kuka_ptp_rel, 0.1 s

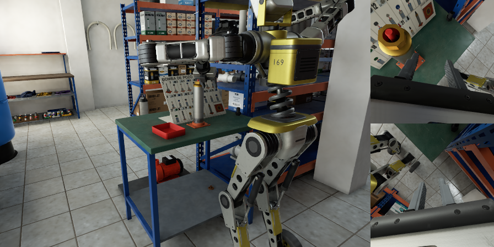R joints 15 131 -3 135 -48 67 -26, 275 -290 339, 6 9 -99, 85 -53 0, 28. L joints 84 61 -92 140 -116 50 29, 360 80 236, 36 -55 -75, -84 -54 0, 56. Torso joints 433. Base. Camera -664 843 426, 82 -49 -30, -52 -86 -2

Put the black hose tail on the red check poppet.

R: PTP_REL {A1 -0.06, A2 0.02, A3 0.03, A4 0.05, A5 -0.03, A6 -0.07, A7 0.06}
L: PTP_REL {A1 -2.48, A2 -5.68, A3 0.02, A4 -2.36, A5 -4.48, A6 1.30, A7 3.73}
